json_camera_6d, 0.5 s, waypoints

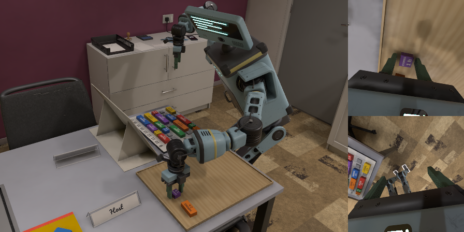R 22 -333 2027, -3 87 49, 17 -48 86, 110. L 5 313 1309, -2 87 49, 78 -29 55, 48. Base. Camera 945, 4 -87 -50
{"right": {"position": [0.022, -0.333, 2.027], "rotation": [-0.986, -0.109, 0.129, 0.165, -0.478, 0.862], "gripper": 0.110}, "left": {"position": [0.005, 0.313, 1.309], "rotation": [-0.621, -0.400, 0.675, 0.784, -0.290, 0.549], "gripper": 0.048}, "base": [0.000, 0.000, 0.000]}

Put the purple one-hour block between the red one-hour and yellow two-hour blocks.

{"right": {"position": [0.022, -0.333, 2.027], "rotation": [-0.986, -0.109, 0.129, 0.165, -0.478, 0.862], "gripper": 0.110}, "left": {"position": [0.005, 0.311, 1.308], "rotation": [-0.620, -0.400, 0.675, 0.784, -0.290, 0.549], "gripper": 0.020}, "base": [0.000, 0.000, 0.000]}
